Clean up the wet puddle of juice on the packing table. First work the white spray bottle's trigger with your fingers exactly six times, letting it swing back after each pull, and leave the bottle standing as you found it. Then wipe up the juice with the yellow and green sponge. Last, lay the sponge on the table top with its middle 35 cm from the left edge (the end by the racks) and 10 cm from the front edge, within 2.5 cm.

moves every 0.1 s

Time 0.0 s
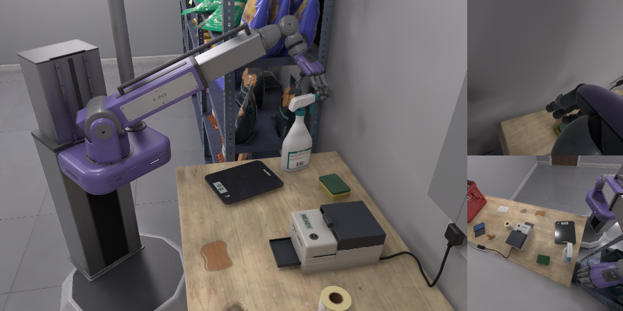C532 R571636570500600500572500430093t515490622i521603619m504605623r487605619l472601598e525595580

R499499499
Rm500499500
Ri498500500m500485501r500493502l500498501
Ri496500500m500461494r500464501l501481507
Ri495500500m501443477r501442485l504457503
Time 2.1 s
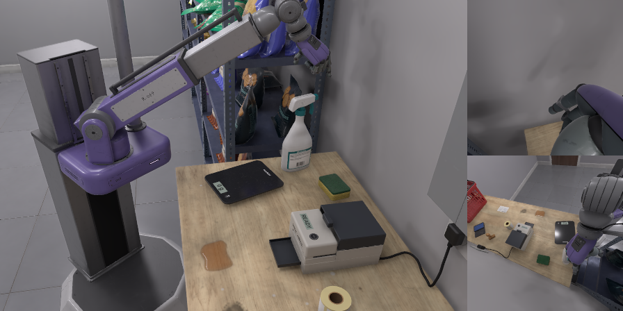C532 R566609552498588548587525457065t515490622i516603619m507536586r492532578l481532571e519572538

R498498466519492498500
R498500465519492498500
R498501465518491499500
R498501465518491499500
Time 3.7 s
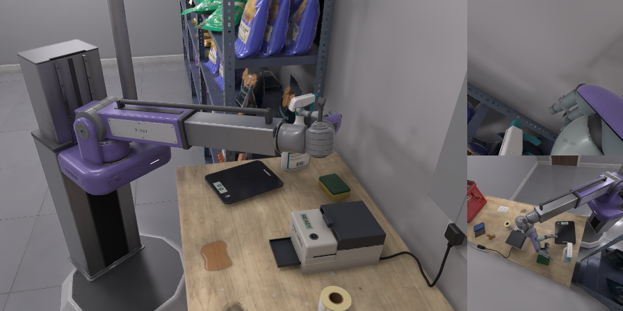C532 R563629515466510593592522532065t515490622i516603619m507536586r492532578l481532571e532624471

R498521503507497499500
R498512502504498500500
R498504501502499500500
hold
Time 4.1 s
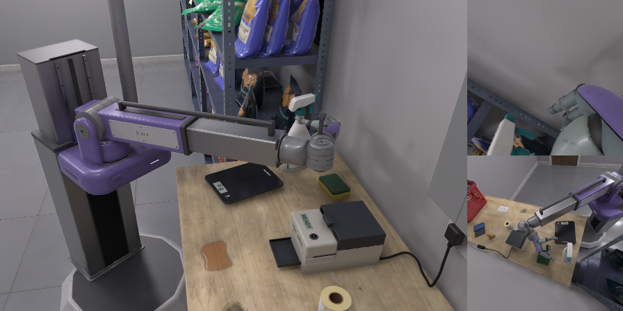C532 R563635516462503593591519536065t515490622i516603619m507536586r492532578l481532571e533634471

hold
hold
hold
hold
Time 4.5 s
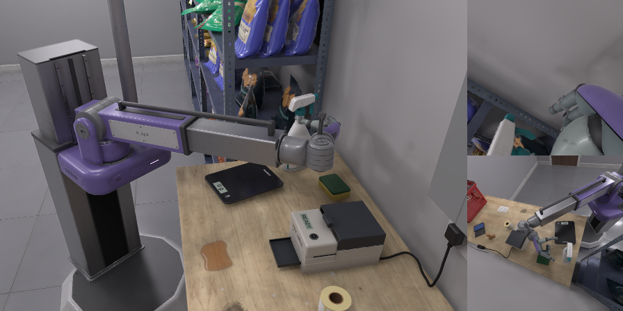C532 R563635516463503593591519536065t515490622i516603619m507536586r492532578l481532571e533633471

R498498500
R497497500
hold
hold
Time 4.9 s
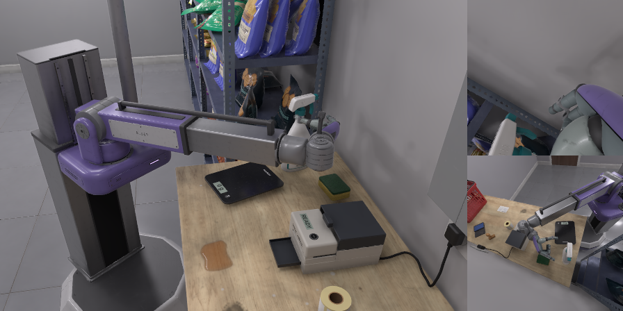C532 R563634516463503593591519536065t515490622i516603619m507536586r492532578l481532571e533633471

R499499500
R498499502
R495499509500501500500
R491499517
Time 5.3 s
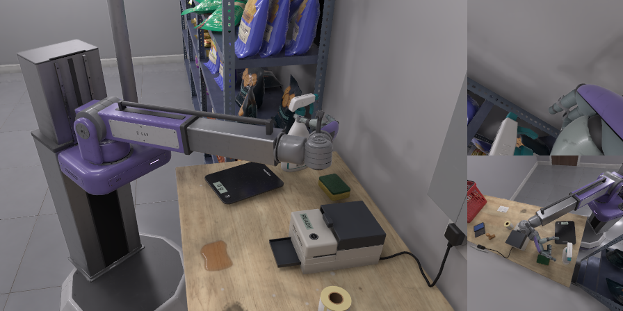C532 R562634519463503593591519536065t515490622i516603619m507536586r492532578l481532571e532633472

R488498523500502500500
R488498524500502500500
R489499523500502500500
R491499519
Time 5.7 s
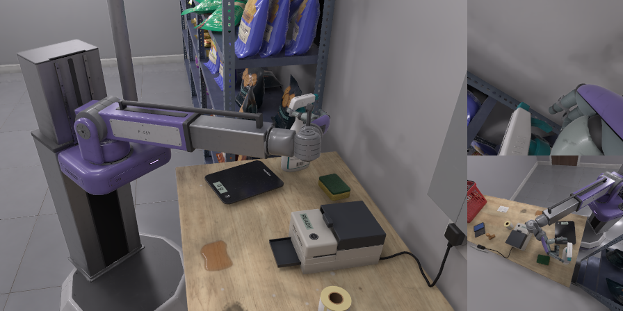C532 R558634528466503594592519533065t515490622i516603619m507536586r492532578l481532571e527633481

R492499515
R494499511
R496499507
hold
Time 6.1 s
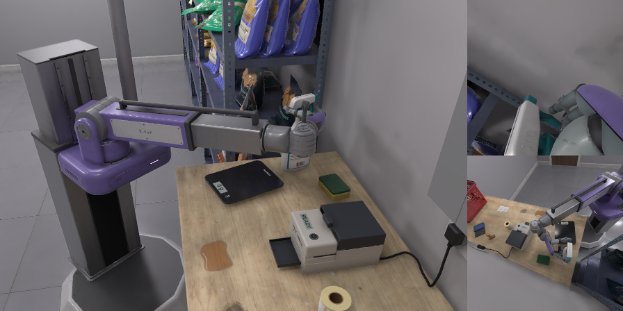C532 R556634532466503594592519533065t515490622i516603619m507536586r492532578l481532571e524633486

hold
hold
Rt500504500i499497501
Rt500505500i499496501
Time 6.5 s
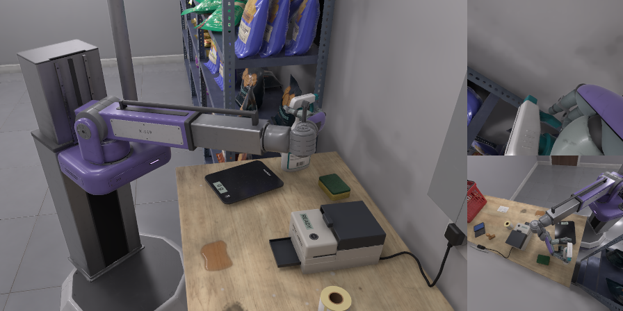C532 R556634532466503594592519533064t515491622i516603619m507536586r492532578l481532571e524633486

Rt500505500i500496501
Rt500505500i500497501
Rt500505500i500503499
Rt500505500
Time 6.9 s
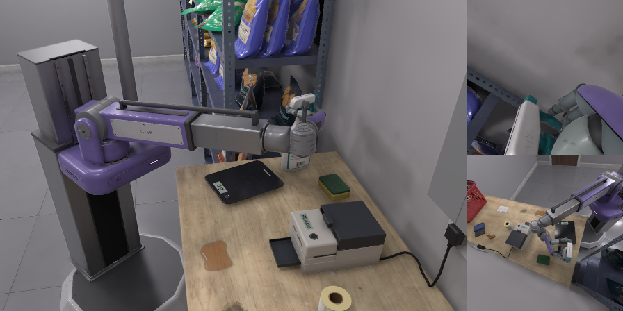C532 R556634532466503594592519533055t515499622i515601619m507536586r492532578l481532571e524633486

Rt500505500
Rt500505500
Rt500501500
Rt500509501i500491503m500499499r500499498l501500499
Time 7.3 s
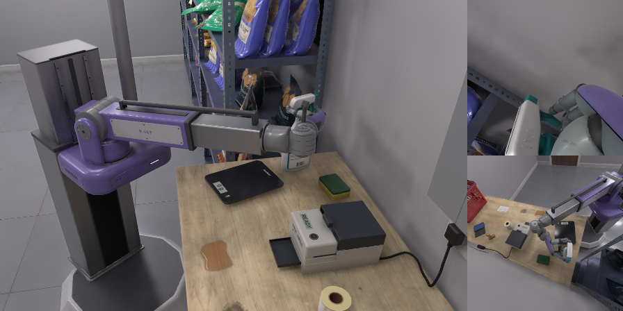C532 R556634532466503594592519533053t515501622i515603619m507536586r492532578l481532571e524633486

Rt501521499i501480504m500498496r500499496l501499496
Rt501533496i501469503m500498496r500499496l502499496
Rt501535495i501469502m500498496r500499496l502499496
Rt501535494i502468501m500498496r500499496l502500496
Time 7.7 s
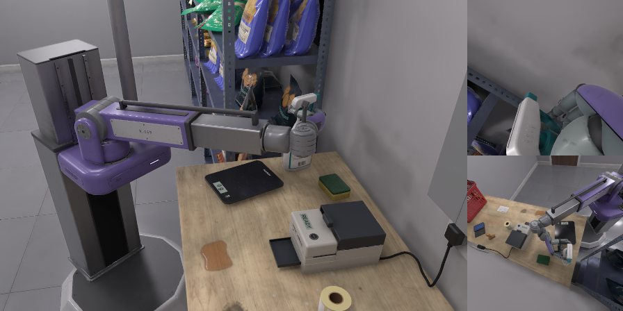C532 R556634532466503594592520533041t516508622i514594621m507534582r492530574l483531567e524633486

R499498500500500499500t500533493i503469500m500499496r500499496l501500496
Ri503469501m500499496r500499496l501499496
Rt500532493m500499496r500499496l501500496
Rm500499496r500499496l501500496
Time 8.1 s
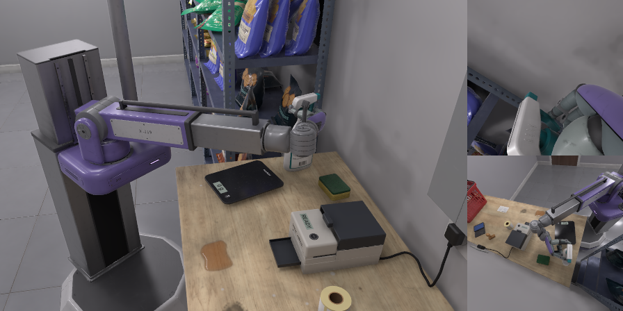C532 R557634532466503594592519533039t516510622i514595621m507532577r492529569l483531560e524633486

Rt500529494i503468501m500499496
R499499500t500514498i502485502m500500499r500500499l500499500
R500499500t500499500i499500500m500501503r500501502l500500502
R500499501i499501500m500501503
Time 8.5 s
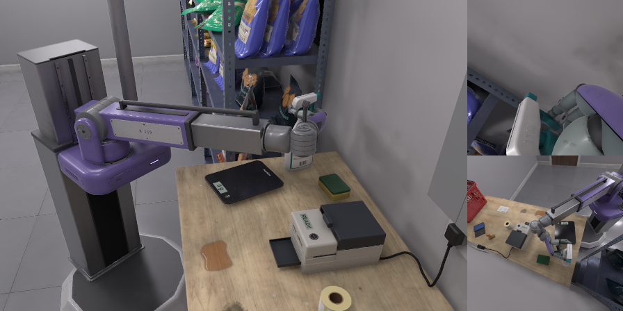C532 R557634532466503594592519533045t516506622i514599620m507532576r492529569l483530560e525633486

Rt500501500i499500500
R498499500t501503500l500500501
R497499499i499498500
Rt501500501i499501500m500500501r500500501l500500502
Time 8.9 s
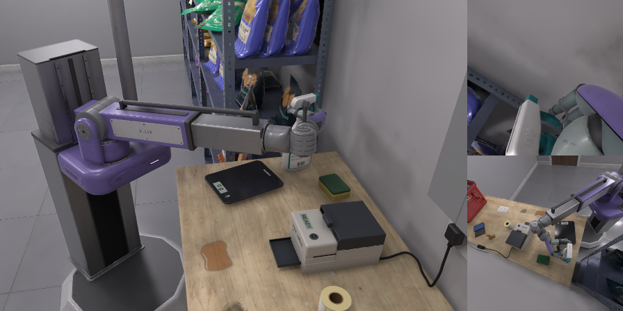C532 R557634532466503594593519533049t516503622i515600619m507533577r492530570l483530561e525633486

Rt500491500i500503499m500502505r499501503l500500504
Rt500485500i500503499m500502507l500500505
Ri501503499m500503507r500501503l500500505
R498499500t499496499i501500500m500502505r500501505l499502507
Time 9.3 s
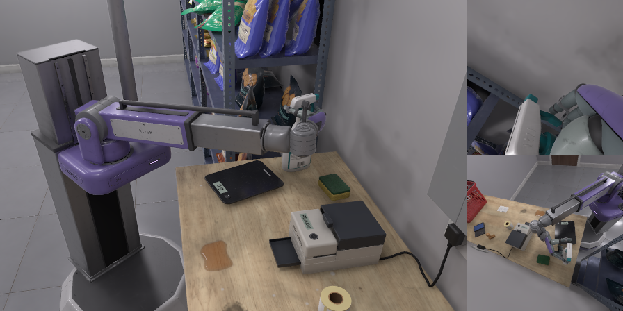C532 R557634532466503594592519533065t516490622i515604618m507535584r492531574l483530565e524633486

Rt500505500i501496502
hold
Rt500505500
Rt500504500i500501500
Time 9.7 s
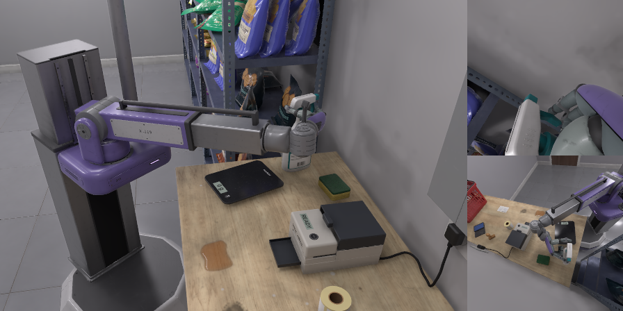C532 R556634532466503594592519533058t515495622i516601619m507536586r492531578l482532571e524633486

Ri500502499
Rt500504500
hold
Rt500504500
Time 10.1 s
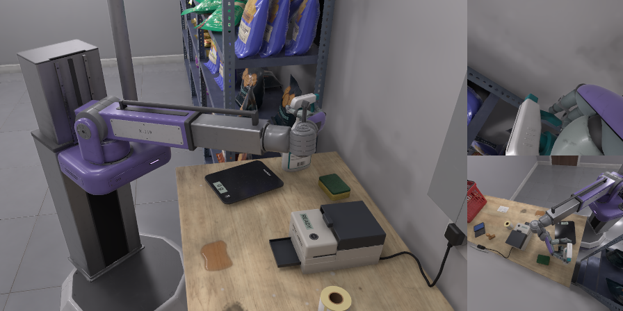C532 R556634532466503594592519533055t516499622i516603619m507536586r492531578l482532571e524633486

Rt500504500
hold
Rt499503500
Rt499503500
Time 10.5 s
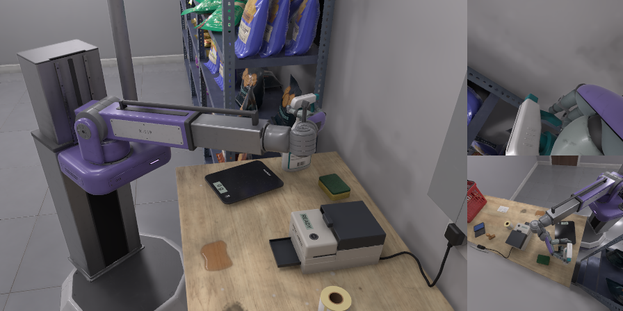C532 R556634532466503594592519533052t515502622i516603619m507536586r492531578l482532571e524633486

Rt500499500
R499499500t500507500i500491502m500500499r500500498l501500499
Rt500520499i500479504m500498496r500499496l501499497
Rt502533496i501468504l502499496
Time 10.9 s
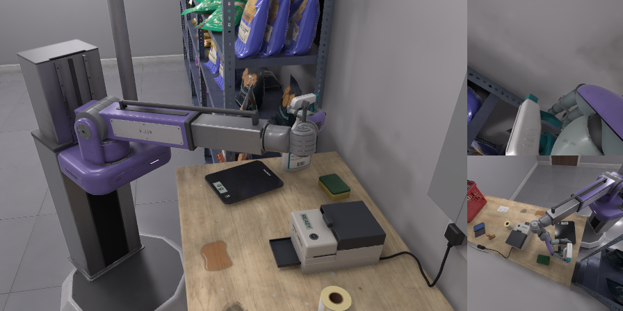C532 R556634532466503594592519533047t515504622i515597620m507535584r492531576l482531568e524633486

Rt502534495i501469503m500498496r500499496l502499496
Rt501535493i502470501m500498496r500499496l502500496
Rt500534492i503468501m500499496r500499496l501499496
Rm500499496r500499496l501499496
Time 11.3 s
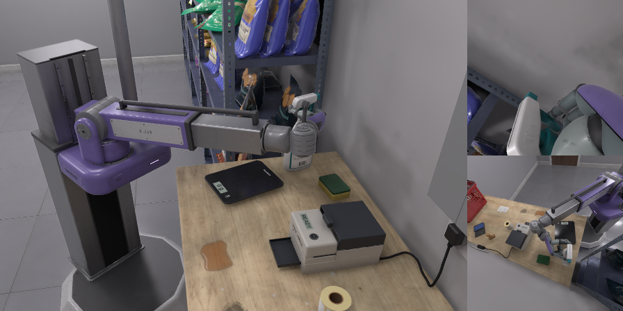C532 R557634532466503594592519533039t516510622i514595621m507533579r492530572l483530563e524633486

Rt500532493i503469501m500499496
Rt500515498i501485502m500499499r500500499l500500499
R500499501t500499500i500499500m500500502r500501502l500501502
Rt500499500i499500500m500501503
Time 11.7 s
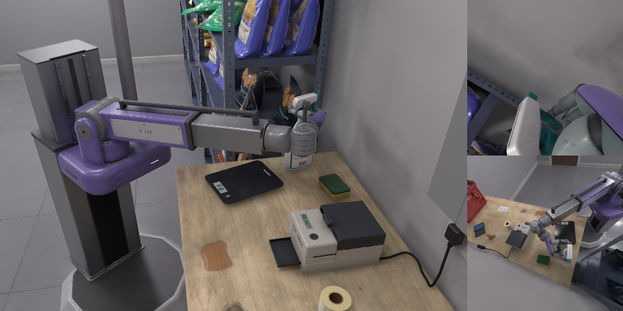C532 R557634533466503594592519533045t516506622i515599620m507532578r492530572l483530562e525633486

hold
R499499499t501503500i499496501
R500499499t501502500i499496501
Rt501498501i499500500m500500501l500500501
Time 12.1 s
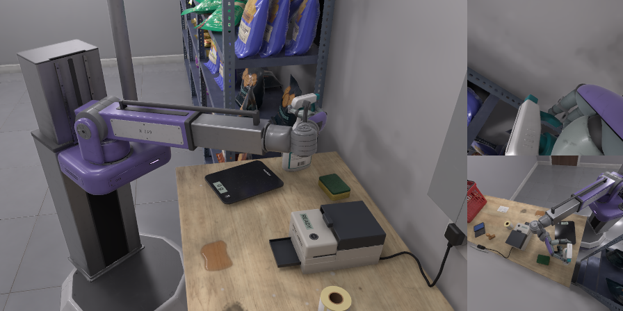C532 R557634533466503594592519533049t516502622i515600620m507533580r492530573l483531563e525633486

R500499500t500490500i499503499m500501504r500500502l500500503
Rt500487500i500504499m500502505r499501503l499501504
Rt500489499m500502505r499501503l499501504
Rt499497499i501500500m500502504r499501503l499502505
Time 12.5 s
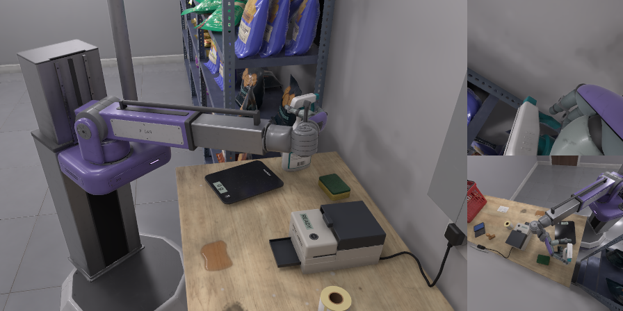C532 R558634533466503594592519533065t516489622i515603618m507535585r491531576l482531567e525633486

Rt499505500i500496502r500500502l500501504
hold
Rt500505500i500497501
Rt500504500i500497501
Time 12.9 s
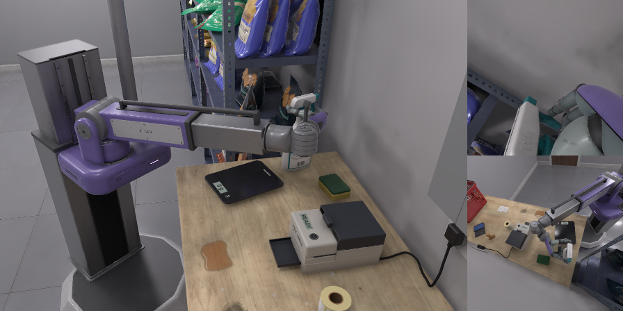C532 R558634533466503594592519533058t515495622i515599620m507536587r491531578l482532570e525633486

Rt500504500i500496501
Rt500504500i500496501
Rt500504500i500501500
Rt500504500
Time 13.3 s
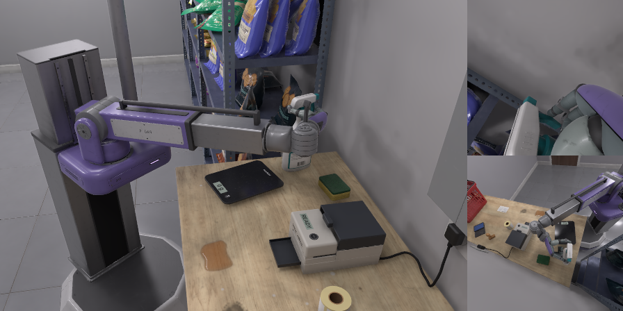C532 R558634533466503594592519533053t515499622i515598620m507536587r491531578l482532570e525633486

Rt500507501i500494502m500500499r500500499
Rt501520500i501480503m500499496r500499496l501500497
Rt502533497i502468502m500498496l502499496
Rt502535496i502468501m500498496r500499496
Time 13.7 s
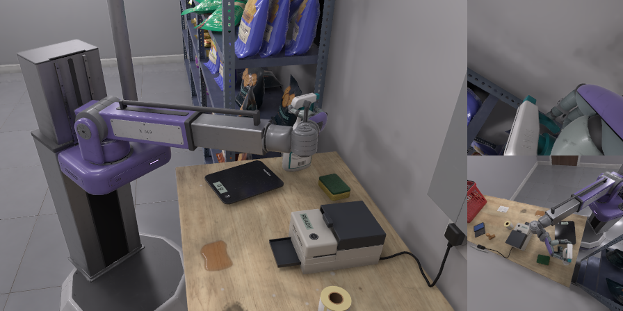C532 R558634532466503594592519533042t516505623i514591622m507535583r491531576l483531567e525633486

Rt501536494i502468500m500498496r500499496l502499496
Rt500534493i503468499m500498496r500499496l501499496
Ri503467499m500499496r500499496l501499496
Rt500532494m500499496r500499496l501499496
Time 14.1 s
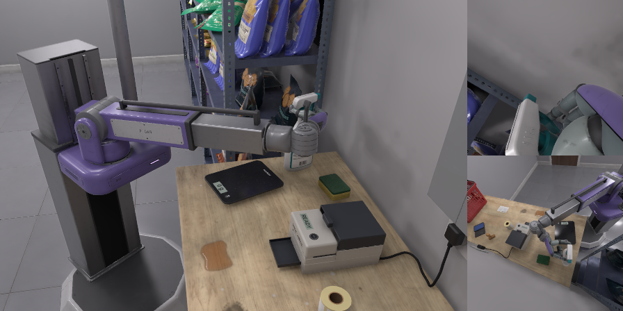C532 R558634533466503594592519533040t516507622i514592622m507533578r492529572l484530562e525633486

Rt500531495i503468500m500499496
Rt500515499i502485502m500500499r500500499l500501500
R500499500t501500500i499500500m500500503r500501502l500500502
Rt500499500i499500500l500500502
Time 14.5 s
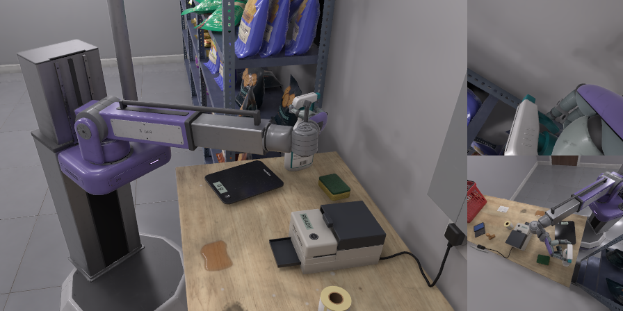C532 R558634533466503594592519533045t516503622i515595621m507532578r492530571l484530561e525633486

Ri499501500l500500502
R498499501t501503500
R497499501t501503500i500498500
Rt501499500i499501499m500501501l500500501
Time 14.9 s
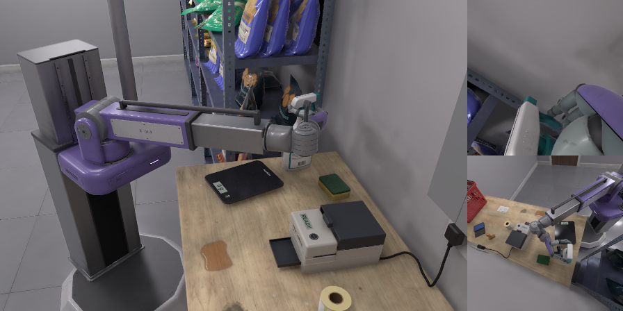C532 R558634533466503594592519533049t516501622i515598620m507532579r492530572l483530562e526633486

Rt500493500i499505498m500502504r500500503l500500503
Rt500488500i500507498m500503505r500501503
R498499500m500503505r500501503l499502505
Rt500496500i501502500m500502504r500501503l499502505
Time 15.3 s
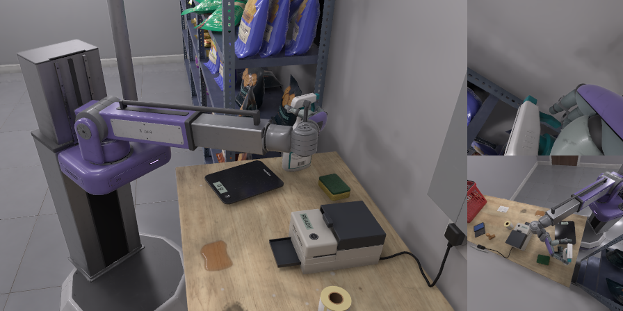C532 R557634533466503594592519533066t515489622i515604618m507535585r492531576l483531567e525633486

Rl499502505
Rt499505500i500496501
Rt499506500i500495502
hold
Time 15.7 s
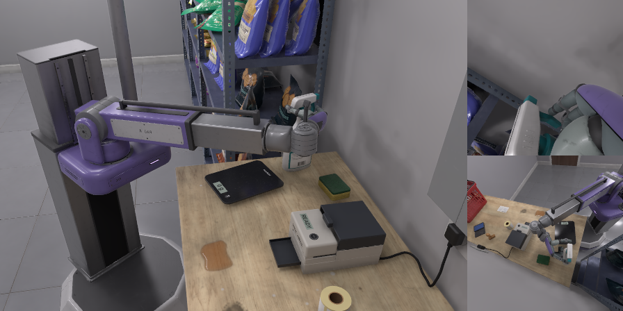C532 R557634533466503594592519533059t515494622i515600620m507536586r492531578l482532570e525633486

Rt500504500
Rt500504500i500497501
Rt500504500i500496501
Rt500504500i500501500
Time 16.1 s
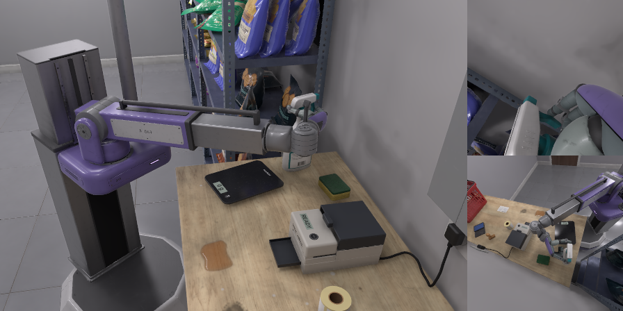C532 R558634533466503594592519533053t515499622i516598620m507536586r492531578l482532570e525633486

Rt500504500i500501500
Rt500504500
Rt500501500
Rt500513501i500487503m500499498r500499498l501500499
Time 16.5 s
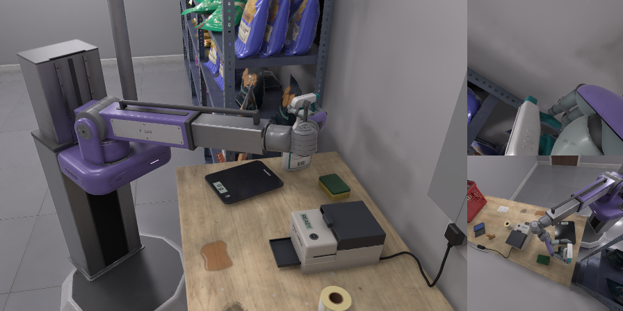C532 R557634533466503594592519533052t515500622i515599620m507536586r492531578l482532570e525633486

Rt501527498i501474503m500498496r500499496l501499496
Rt502536496i501467502m500498496l502499496
Rm500498496r500499496l502499496
Rt501535493i503468500m500498496r500499496l501500496
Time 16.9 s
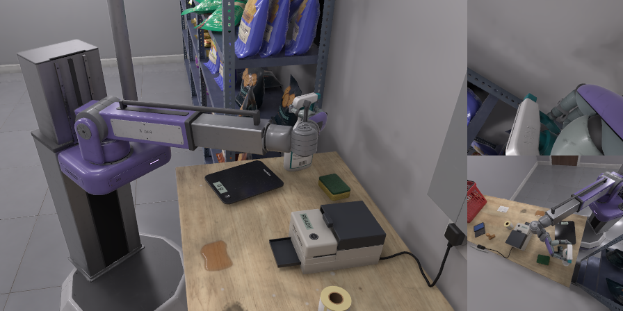C532 R558634533466503594592519533041t516507623i514592621m507533582r492530574l483531565e525633486

Rm500499496r500499496l501499496
Rt500533493m500499496r500499496l501499496
Rm500499496r500499496l501500496
Rt500530494i503467500m500499496l500500498
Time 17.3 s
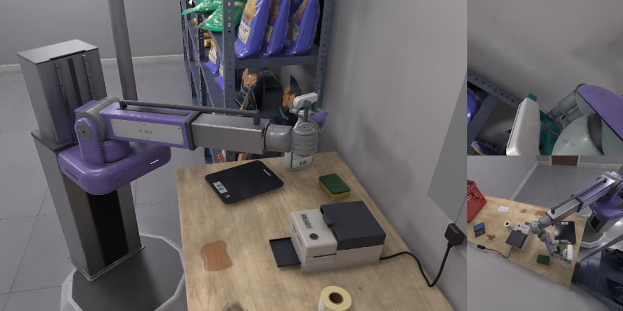C532 R558634533466503594592519533039t516508622i514593621m507532577r492529569l484530560e525633486

R499499500t499515499i501485502m500500499r500500499
R500499501t501500500i499500500m500501503r500501502l500500502
R500499501t500499500i500501500m500501503
hold
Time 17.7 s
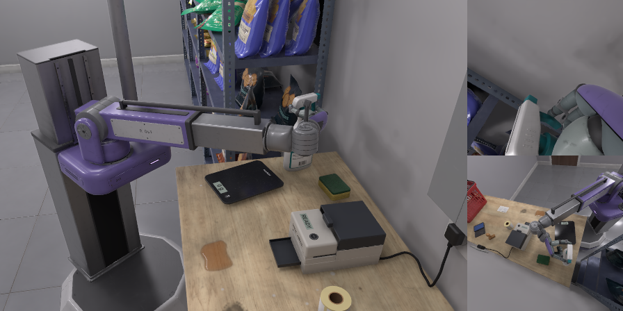C532 R558634533466503594592519533048t515502622i515598620m507533578r492530571l484530561e526633487

Rt501503500i500498500
R497499499t501503500
Rt501499501i499501500m500500501r500500501l500500502
Rt500492500i499504498m500502505r499501503l500500504
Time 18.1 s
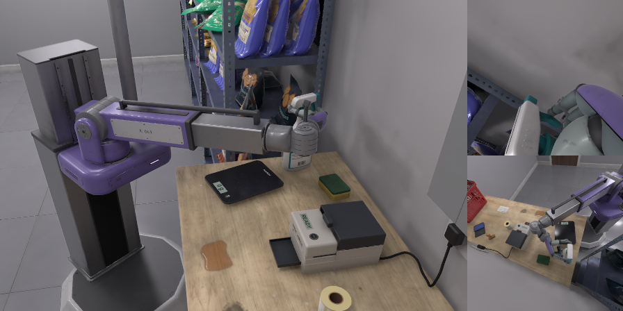C532 R558634533466503594592519533050t516501622i516599620m507533578r492530571l484530562e525633487

Rt500487500i499506498m500502506l500500504
Rt500490499m500503506r499501503l500500504
Rt499497499i501500500m500502505r500501504l499502507
Rt500505500i501495502
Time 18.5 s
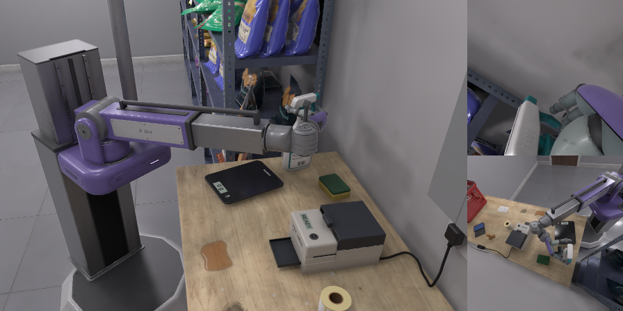C532 R558634533466503594592519533064t515491622i515603619m507536586r491531577l483531568e525633486

Rl499502504
Rt500505500i500497501
Rt500504500i500497501
Rt499504500i499496501
